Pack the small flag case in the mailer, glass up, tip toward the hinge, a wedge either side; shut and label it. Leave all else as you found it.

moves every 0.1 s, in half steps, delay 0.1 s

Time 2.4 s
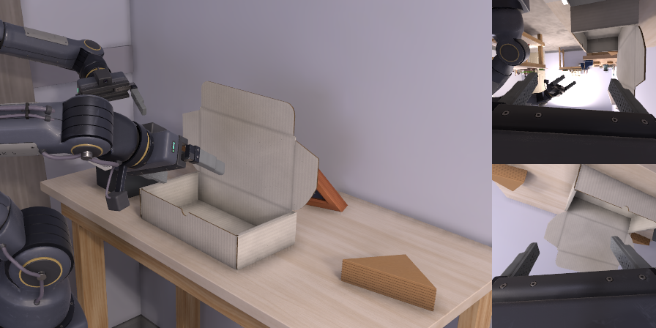C520 R478595495557553563418532546110e367568453 L430599591546541421588490546110e341551596

hold
R498496499 L498496499
R498488499e500488500 L498486499e500488500
R500474500e500474500 L500474500e500474500
R500464500e500462500 L500464500e500464500
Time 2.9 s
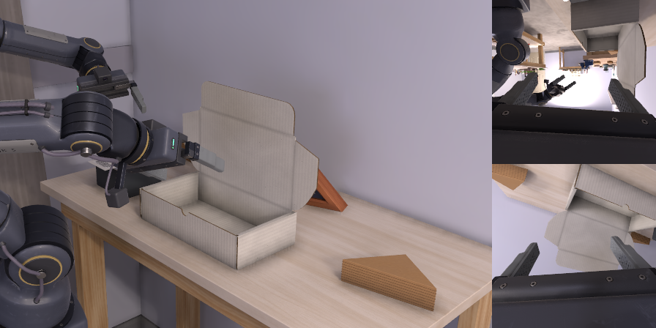C520 R478593495557553563418532547110e367567453 L430597591545541421588490546110e341550596

R498454499e500458500 L500456500e500460500
R498448499e499456502 L498448499e499456498
R498450499e501456502 L498450499e499456498
R501456498e500458500 L498454499e498458499
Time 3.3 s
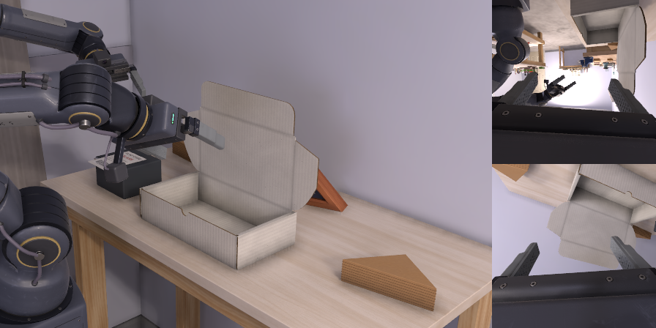C520 R478582495556553563418532547110e367558454 L430587591545541421588490546110e341542595

R501458498e501460498 L500458500e500460500
R500460500e501460498 L500460500e500460500
R498460499e500460500 L501462498e500460500
R498458499e500460500 L499460498e500460500
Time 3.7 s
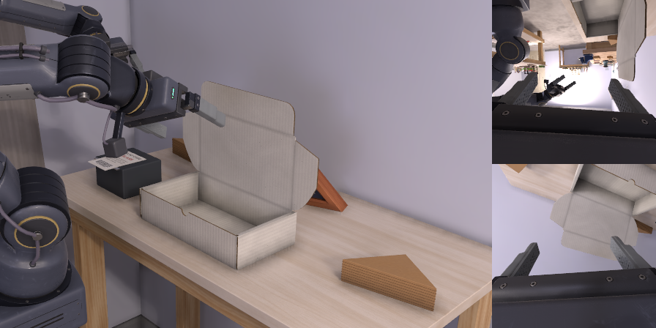C520 R478573495556553563418532546110e367549454 L430578591546541421588490546110e341533595

R498462499e500460500 L498462499e500460500
R500458500e500458500 L498456499e500458500
R500458500e500458500 L500458500e500458500
R498458499e500458500 L500458500e500458500
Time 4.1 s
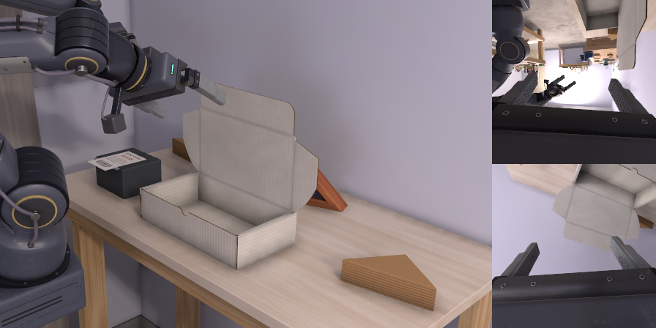C520 R478564495557553563418532547110e367540454 L430569591546541421588490546110e341524595

R498460499e500458500 L498460499e500458500
R499458498e500458500 L498458499e500458500
R501460498e500460500 L498460499e500460500
R500466500e501462498 L500466500e501462502
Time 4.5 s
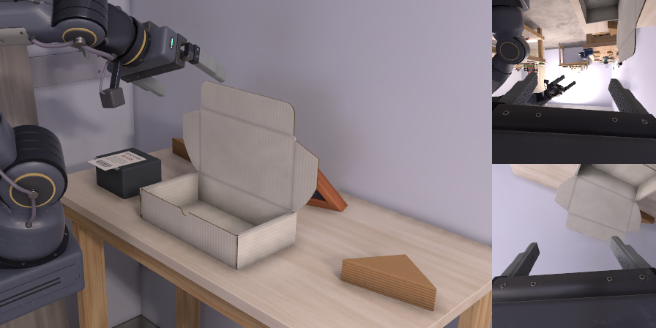C520 R478556495557553563418532547110e367531454 L430560591546541421588490546110e341515595

R500476500e499468496 L501476498e503466503
R498490499e499484498
L498498499
hold
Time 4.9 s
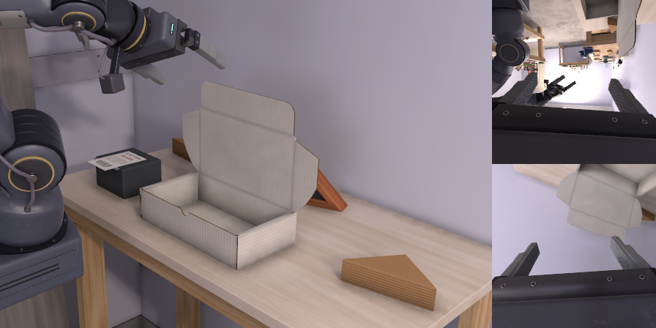C520 R478552495556553563418532546110e367524453 L430556591546541421588490546110e341508596

hold
hold
hold
B502495492
B506486478
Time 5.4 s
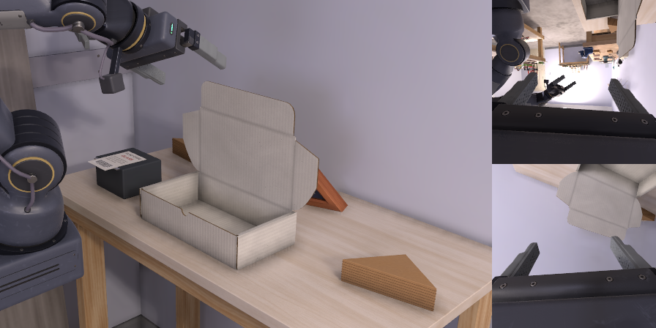C520 R478552495557553563418532547110e367525453 L430556591545541421588490545110e341508596

B510475462
B513466449
B515458438
B516455434
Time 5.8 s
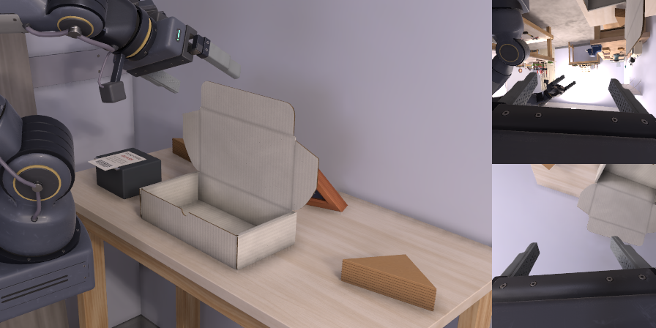C520 R486552476564553555424532557110e370525449 L450556577535541416593490534110e360508594

B516454431
B515457435
B513463444
B511471456
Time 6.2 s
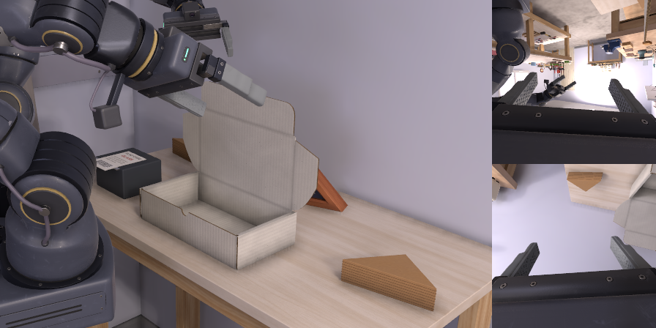C520 R495552443574553542437532571110e375525440 L480556550518541411598490515110e394508584

B508481469
B503492487
L494498506
hold
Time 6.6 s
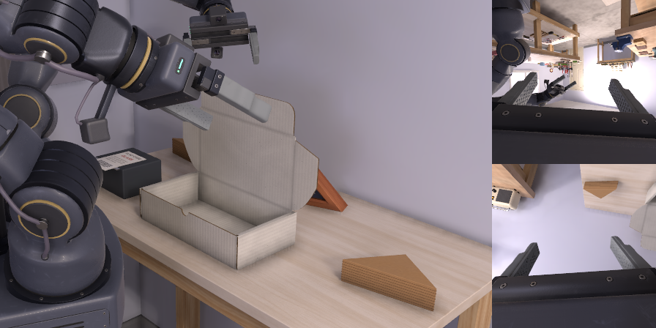C520 R496552431577553536442532575110e377525436 L489556538511541409599490507110e409508577

hold
hold
hold
hold
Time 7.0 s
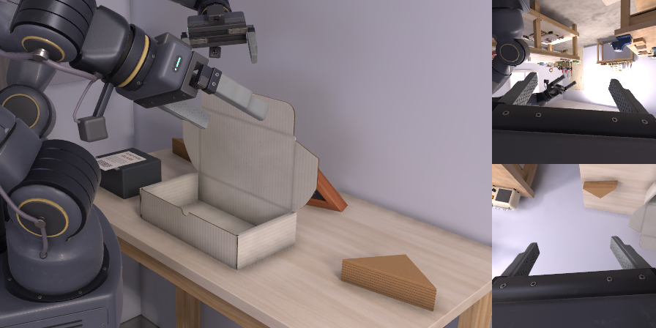C520 R495552431577553536442532575110e377525436 L488556538511541409599490507110e409508577

hold
R500500500498500499466 L509502517499494502476
R501502502496496499500 L524506537500486506500
R508508509490490499500 L540510560501478511500
R513514512482484497500 L551512579500472513500
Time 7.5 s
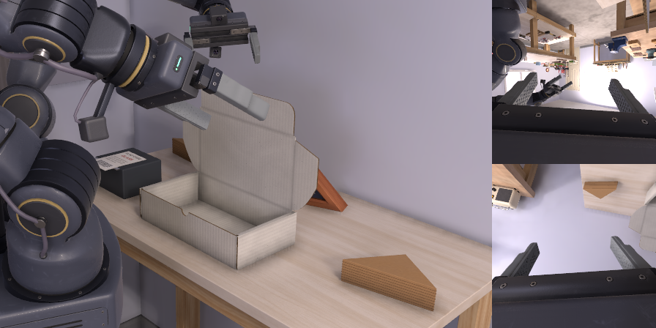C520 R496552431576553536442534574110e377525436 L491557542515541410599492512110e410509578

R518518516476480495500 L556516589500468515500
R520518517475478494500 L555518588502466515500
R520518517475478494500 L552524583502466513500
R518520516475476494500 L547534579505468512500
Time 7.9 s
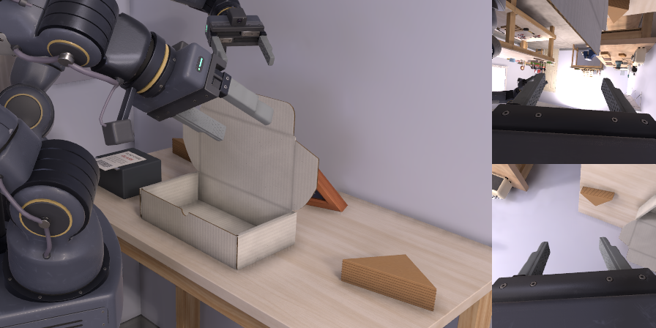C520 R500556435573557538433546559076e381523430 L502560560530544415594502534086e416512581

R518520516472476496500 L540544573507468511500
R518518516472478496500 L532552566507468511500
R520518517475478494500 L525566562509470511500
R520520517475478494500 L520576556512470510500
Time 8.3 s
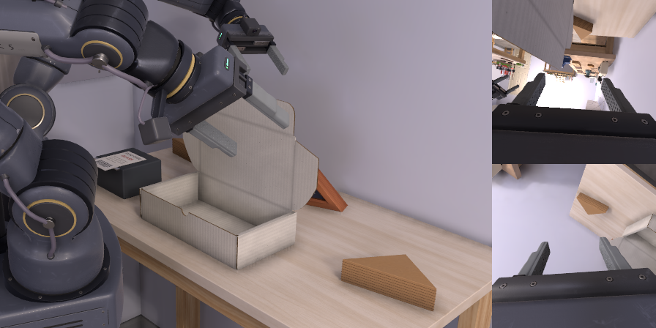C520 R504560439568562538427559535076e386521425 L512570577545551426583509556086e421515584

R518520516475478494500 L516582551512470508500
R516520515475476494500 L510590549515470507500
R518520516474476496500 L507594546517472507500
R521520515472478496500 L505596545516472509500
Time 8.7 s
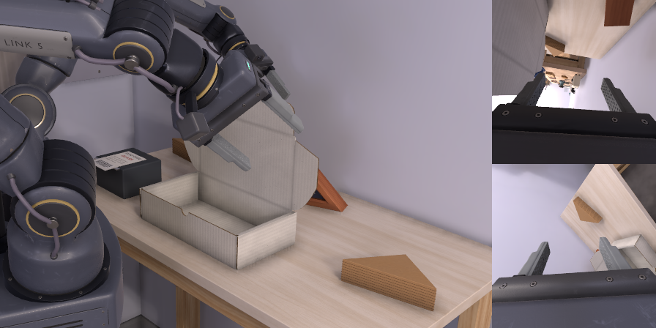C520 R508565442564567538426566510076e393519421 L516588589556560442568508573086e424517585

R521518515475478494500 L505596544516472509500
R516518515475478494500 L505594544516472509500
R514514510480482496500 L502572534513478506500
R508510507486488498500 L499548525508484502500
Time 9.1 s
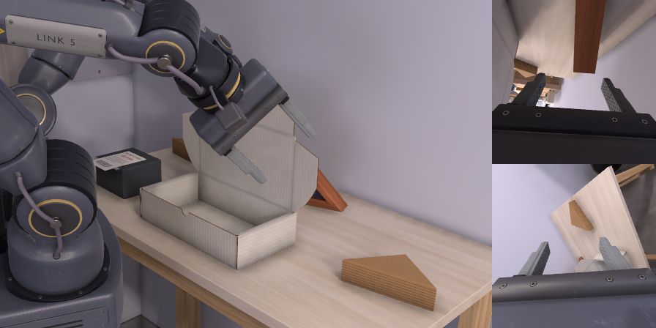C520 R513569446561572534429568484076e400515419 L517609598561570462550503586086e429521587

L498524512504490501500
R498500501498498499500
hold
hold
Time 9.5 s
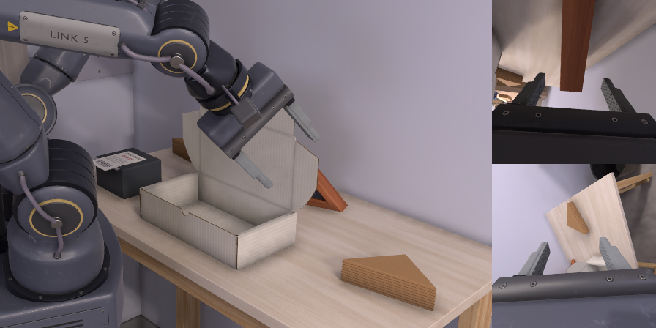C520 R515571447559573533431568475076e403514419 L517616602563572470543500590086e431522588

hold
hold
R497498497
L496496499
R496496499
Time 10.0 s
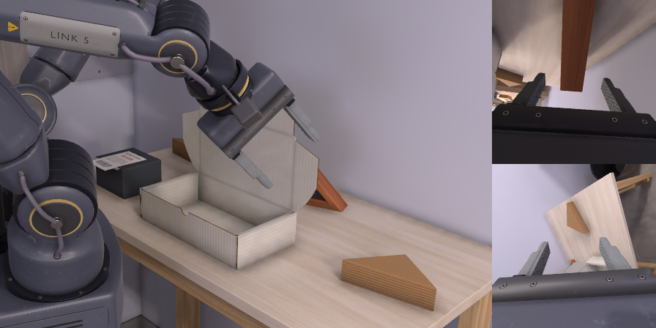C520 R515571447559573533431568475076e403514419 L517616602563572470543500590086e431522588

hold
hold
hold
L506506494
L516516488
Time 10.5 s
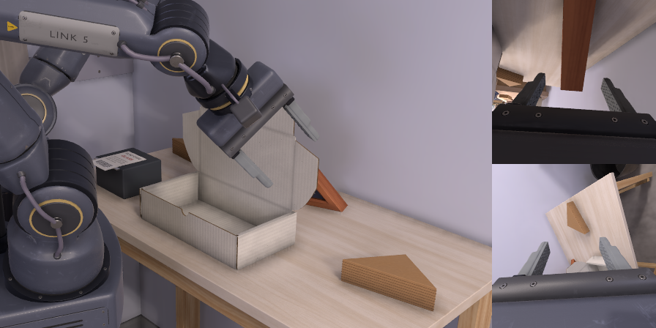C520 R514570447559573533431568475076e403515419 L517616602563572470543500590086e431522588

L526526485e531518495
L530532484e537522497
L530534484e533524502
L526530485500500500460e526524504
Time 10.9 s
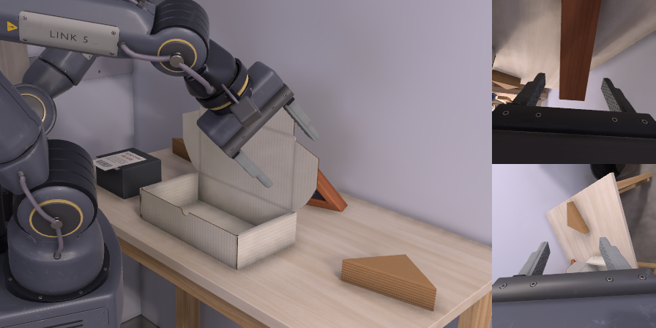C520 R514570447559573533431568475076e403515419 L523622598563572470544500590086e437526587

R496500499 L518522489500500500460
L513514491500500500460
L506506495
L501502498500500500460
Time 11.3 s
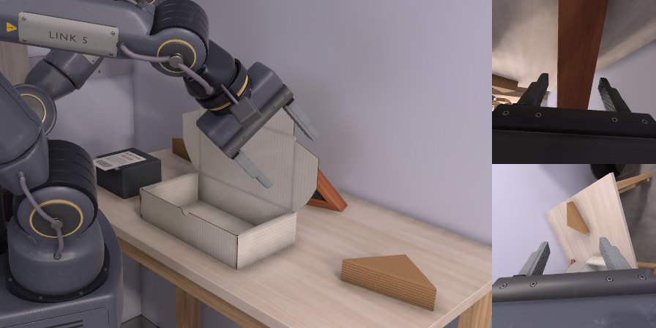C520 R514570447559573533431568475076e402515419 L528627596562572469544500590069e441530588

L498498501500500500460
L498498501500500500460
L498498499501500498490
L498498499501500498490
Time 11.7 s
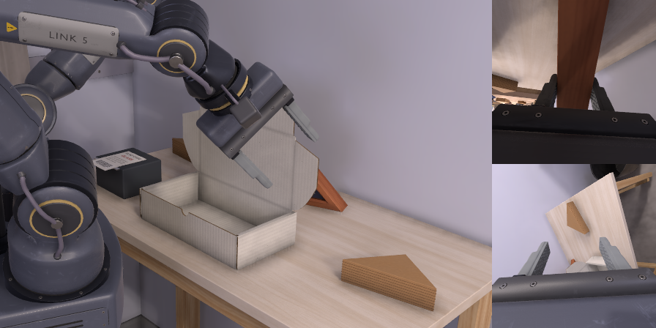C520 R514570447559573533431568475076e402515419 L528627596562572469544500590045e442530588

L498498499500500500490
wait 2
R500500500 L498486499
R501502502499496498500 L496470499
R506506508495486496500 L495440496501502498500
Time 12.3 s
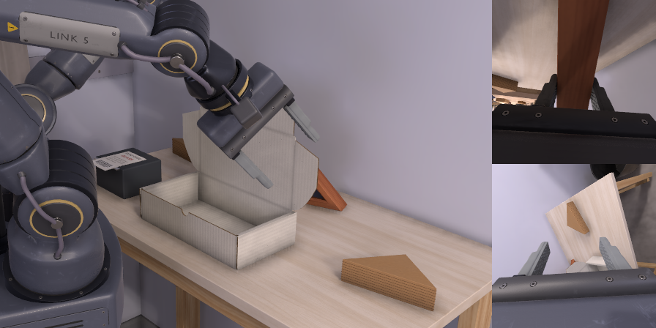C520 R515571447559573533431568475076e403515419 L528626596562572470544500590045e441530588

R512512514491476495500 L492412491499504498500
R518516518490470493500 L491396489497506497500
R519518519490466493500 L489392488497508497500
R519520520490466493500 L489390488499508498500
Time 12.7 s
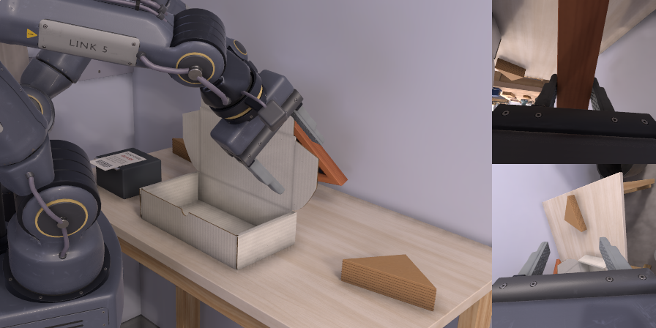C520 R518574450556573540440568458076e408514416 L526608595562571467547501588045e435522583

R519520520490466493500e550496480 L489390488497508497500
R519518519488466492500 L489392488497506497500
R518520518488466492500 L487392488497506497500
R517520520490466493500 L484396485499508498500
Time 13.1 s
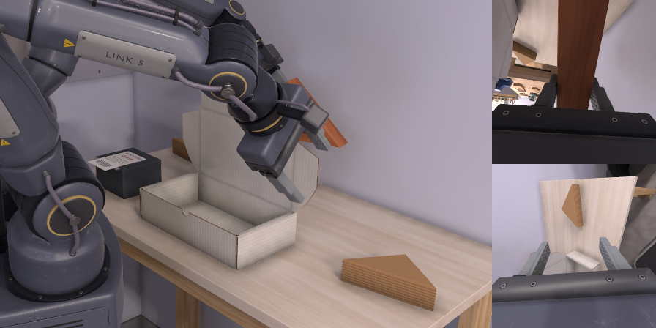C520 R523578455548574547458567439076e419513412 L524585592560570462551502586045e427515578

R517518520490466493500 L481402481498508499500
R519518519488466492500 L477406474499508498500
R519518519488468492500 L470420470499508498500
R518520518488466492500 L461428463501508498500
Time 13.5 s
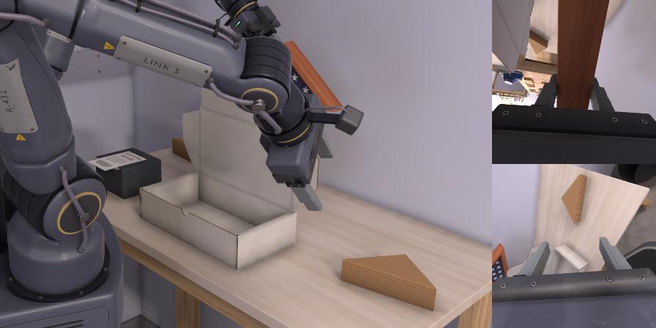C520 R527583459539576552479563425076e431511414 L520564587558570458557502582045e419510575

R518520518490466493500 L455438457502508499500
R518520518490466493500 L447448448502510499500
R518520518488466492500 L440456442502510499500
R518520518488466492500 L434466436504510499500
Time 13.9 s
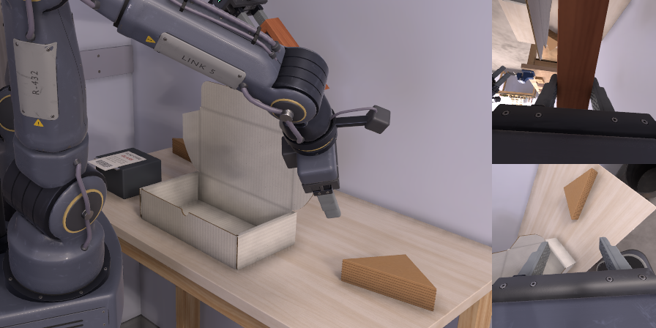C520 R532588463529578555502557418076e443506425 L510552577555571456562500579045e407506572

R518518518488466492500 L429474430504512499500
R518518518488466492500 L431484431504512501500
R518520518490466493500 L433494433504510501500
R520522517490466493500 L437508439502508501500
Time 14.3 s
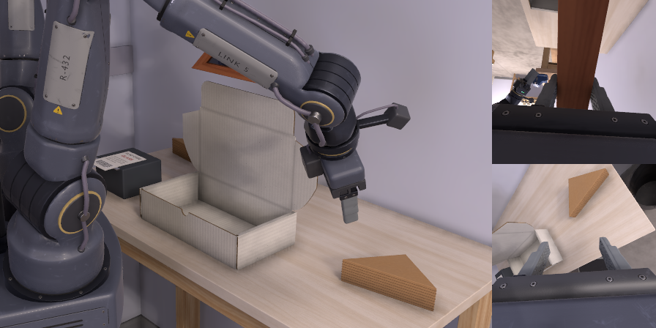C520 R536592467520582554527548417076e455505439 L495548562551573455568498573045e391505571

R518520516490466493500 L446518450501506502500
R518520516488466492500 L453532454499506504500
R520520517488468490500e541514538 L461544463496506505500
R520520517488466490500 L468560469494504505500
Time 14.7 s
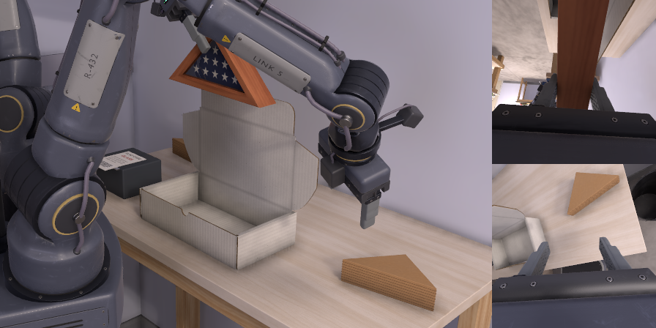C520 R541597471511585551550539423076e465507447 L485554551548574453571499570045e379506573

R518520516490466493500 L475570478494502506500
R519520514490466493500 L482584484491502508500
R519520514488466492500 L488592490489500507500
R521520515488466492500 L492598493489498507500
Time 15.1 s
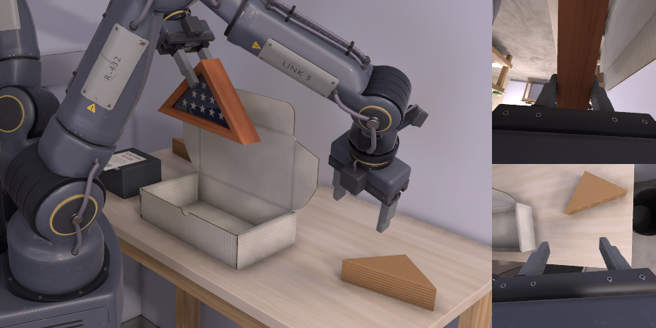C520 R545601474503589546571530436076e474511454 L480571547543573448572507569045e379506573

R518518516490468493500 L493600496491498508500
R518520516490468493500 L493602496491500508500
R519520514488468492500 L493600496489500507500
R515514511489474495500 L494580498492500506500e580502493
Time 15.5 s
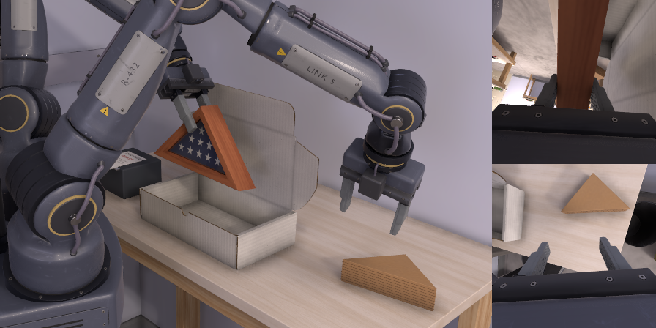C520 R550606478498592538586521454076e481516458 L480594546540572443571516569045e391505572

R510508507493480496500 L494554500494500505500
R503504503 L494524498497500503500
hold
R498498499
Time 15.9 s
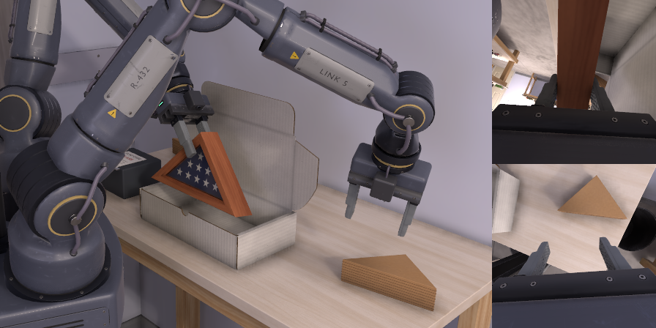C520 R552608479496594533592517464076e484518461 L479604546538571440570521568045e404505571

hold
L498500499
L496510499
L496524501498500499500
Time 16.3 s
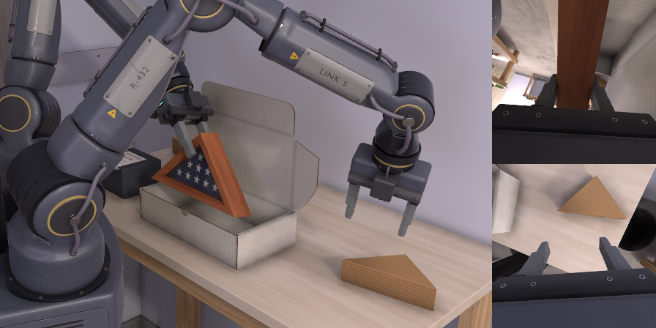C520 R552608479496594534592517464076e484518461 L479605545538571440570521568045e404505571

L493544502
L491558503
L491558503
L491552501498500501500
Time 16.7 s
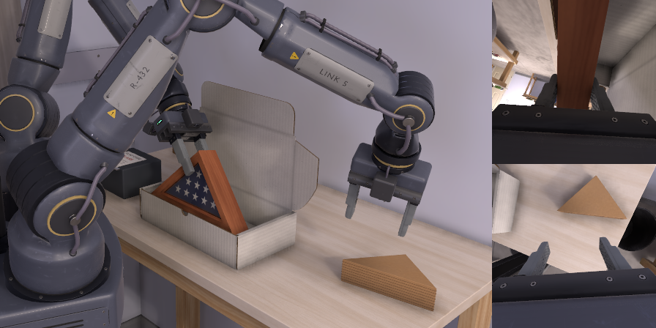C520 R552608479496594534592517463076e484518461 L478616546538570440570521568045e413508573

L494540500497500503500
L496532499497500503500
L498520499497500503500
L496514499498500501531
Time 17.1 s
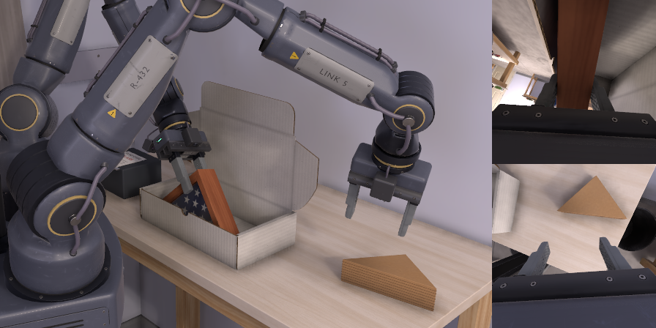C520 R552608479496594534592517463076e484518461 L477624546536570438570524568045e422512576

hold
L496500499500500500500
hold
hold
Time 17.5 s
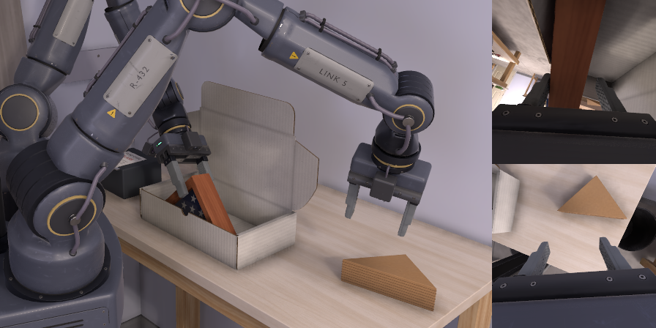C520 R552608479496594534592517464076e484518461 L477626546536570438569524568075e425513577

hold
L499498502
L504498507503500497500
L510498514509500492500
L516496522512500487500
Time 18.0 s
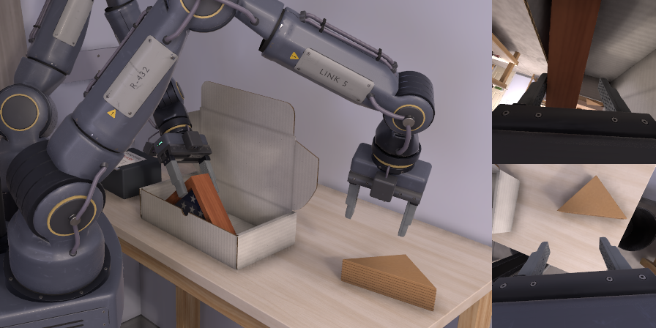C520 R552608479496594534592517464076e484518461 L478626547537570439570522568076e424513577

L520494525514500483500
L520496525515500486500
L514498521514500488500
L510502514510500488500
